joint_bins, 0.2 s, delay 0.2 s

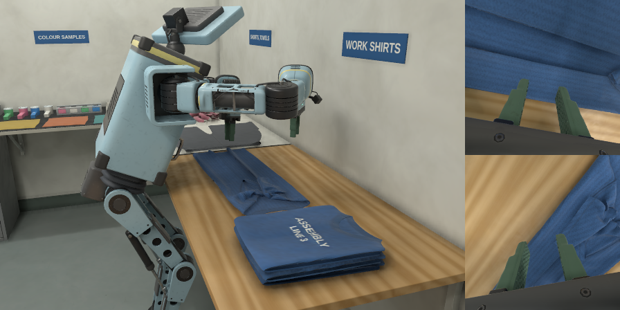R joints 114 42 -83 103 -89 96 -78, 500 -196 206, 1 0 -100, -65 -76 -1, 36. L joints 97 29 -80 129 -97 91 -78, 324 55 137, -9 -15 -99, 9 -99 14, 36. Torso joints 426. Base. Camera -163 -1523 588, 29 91 -30, 95 -30 -1

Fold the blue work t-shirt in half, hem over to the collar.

128 128 128 128 128 128 128 83 136 123 118 128 127 129 128 84 128 128 128 128
